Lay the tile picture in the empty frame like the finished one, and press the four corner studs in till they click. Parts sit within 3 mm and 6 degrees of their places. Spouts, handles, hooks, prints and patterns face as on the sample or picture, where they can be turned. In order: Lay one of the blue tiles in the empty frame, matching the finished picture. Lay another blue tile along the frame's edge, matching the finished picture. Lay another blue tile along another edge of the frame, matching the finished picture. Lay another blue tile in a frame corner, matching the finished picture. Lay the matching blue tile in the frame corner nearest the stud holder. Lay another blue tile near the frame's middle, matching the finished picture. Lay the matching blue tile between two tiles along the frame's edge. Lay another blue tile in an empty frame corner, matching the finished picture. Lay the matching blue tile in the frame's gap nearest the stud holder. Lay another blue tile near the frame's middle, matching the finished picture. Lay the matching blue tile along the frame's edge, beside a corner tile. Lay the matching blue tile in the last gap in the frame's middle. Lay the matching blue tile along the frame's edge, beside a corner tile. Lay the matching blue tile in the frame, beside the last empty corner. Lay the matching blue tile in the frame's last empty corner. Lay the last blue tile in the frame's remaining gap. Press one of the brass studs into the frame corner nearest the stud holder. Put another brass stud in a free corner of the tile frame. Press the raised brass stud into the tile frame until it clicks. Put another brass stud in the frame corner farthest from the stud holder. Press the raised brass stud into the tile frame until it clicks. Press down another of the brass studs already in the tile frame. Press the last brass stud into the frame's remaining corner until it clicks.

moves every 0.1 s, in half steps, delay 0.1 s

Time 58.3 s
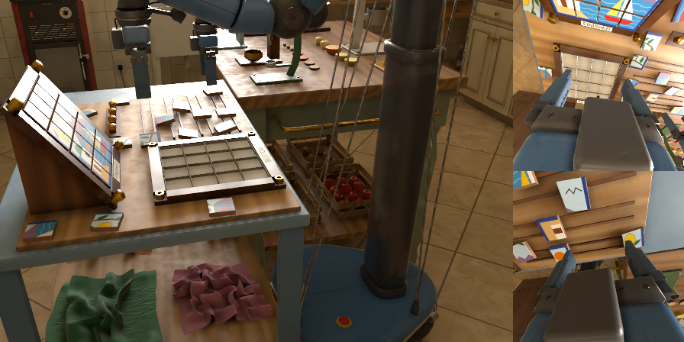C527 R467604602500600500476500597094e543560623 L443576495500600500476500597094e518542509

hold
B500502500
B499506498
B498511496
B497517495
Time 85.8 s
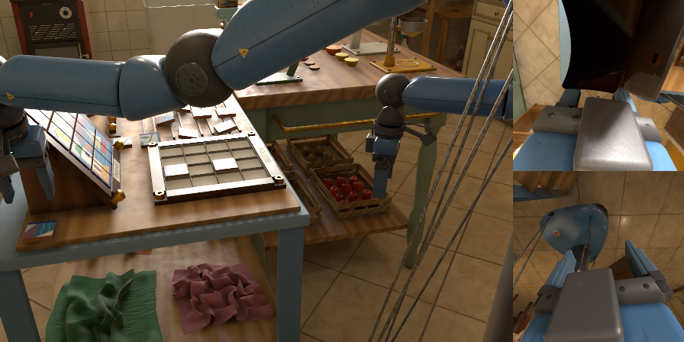C527 R575641503500600500537500593094e646568470 L403605435495597525598500518056e484540406

R502536500e502538500 L500536500e500538500
R502538500e502540500 L500536500e500538500
R500534500e502540500 L500532500e500540500
R500524500e502538500 L500524500e500540500
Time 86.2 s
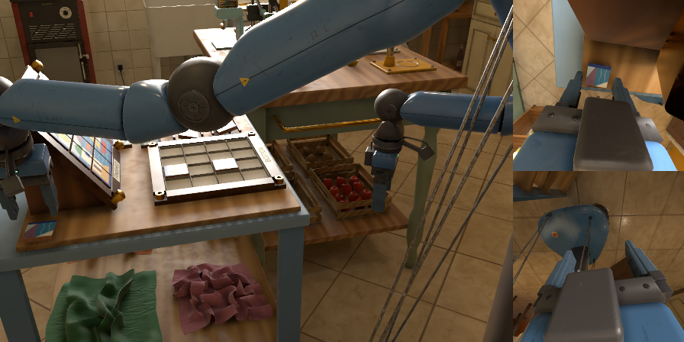C527 R575650503500600500537500593094e646577470 L403613435495597525598500518056e484549406

R500510500
R500502500 L502502500
hold
hold
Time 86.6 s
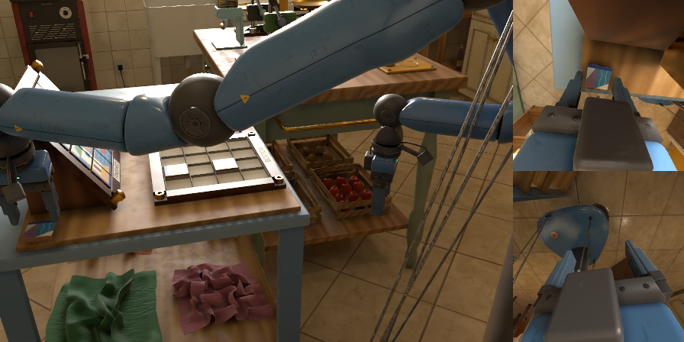C527 R575652503500600500537500593094e647582470 L403615435495597525598500518056e484554406

hold
L500510500500502500500
L500518500
L500522500
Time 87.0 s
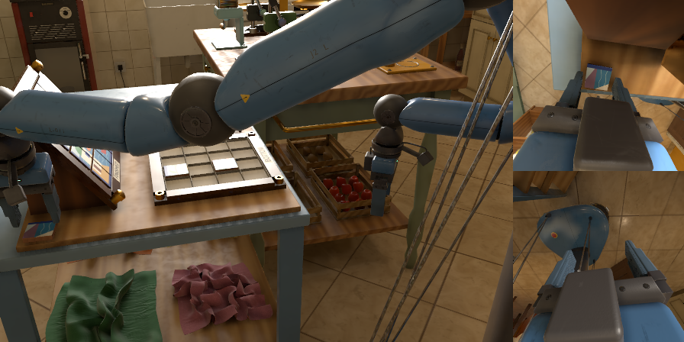C527 R575652503500600500537500593094e647582470 L403617435496597525598500518056e484554406

L500520500
L502516500
L500510500
hold
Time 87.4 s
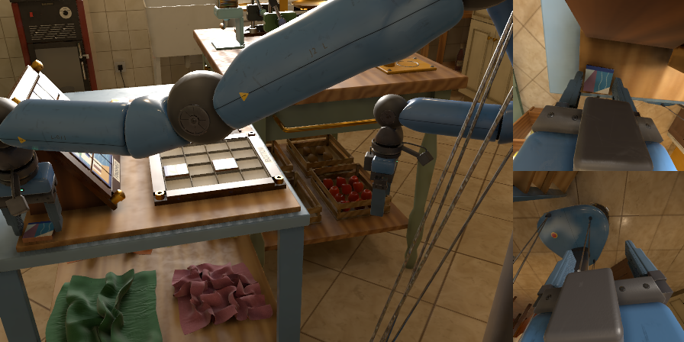C527 R575652503500600500537500593094e647582470 L403621435496597525598500517056e484553406

L500500500
hold
hold
L500500500500500500490
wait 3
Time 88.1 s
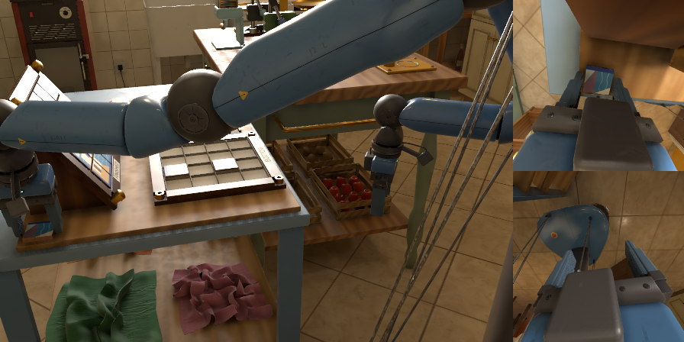C527 R575652503500600500537500593094e647582470 L403621435496597525598500517056e484553406

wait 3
L500500500500500500496
hold
hold
R500496500 L502496500
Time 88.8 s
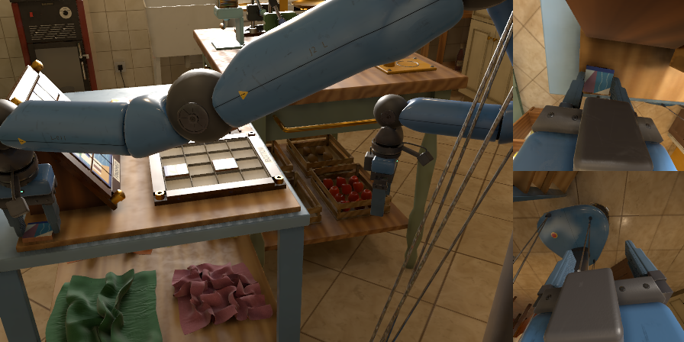C527 R575652503500600500537500593094e647582470 L403621435496597525598500517049e483553406

R500484500e500486502 L502484500e502490500
R500470500e500468502 L500468500e500468500
R502458500e500458500 L500454500e500458500
R502448500e502458500 L502446500e502462500
